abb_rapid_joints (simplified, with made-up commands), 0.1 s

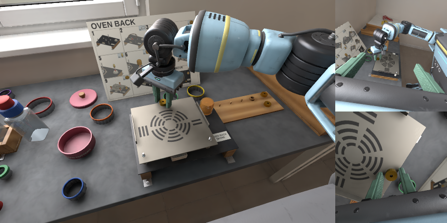R joints 119 22 -91 82 -89 89 -72, 567 -99 907, 0 0 -100, 75 66 0, 35. L joints 97 42 -19 92 -57 91 -32, 499 209 1220, 0 -95 -33, -100 0 0, 110. Torso joints 385. Base. Head -14 49. Camera 198 -19 1285, 64 -16 -75, -25 -97 0
T_ROB_R: MoveAbsJ [119.3,22.3,-91.0,82.3,-89.1,89.1,-71.7], v10, fine, tool0;
T_ROB_R: g_MoveTo 35.0;
T_ROB_L: MoveAbsJ [96.7,41.7,-18.7,91.9,-57.4,90.8,-32.0], v10, fine, tool0;
T_ROB_L: g_MoveTo 110.0;
Set_torso [384.6];
Set_base [0.0,0.0,0.0];
Set_head [-14.4,48.7];

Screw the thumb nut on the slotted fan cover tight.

T_ROB_R: MoveAbsJ [118.9,22.3,-90.5,82.1,-89.4,89.5,-98.3], v20, fine, tool0;
Set_base [0.0,0.1,0.0];
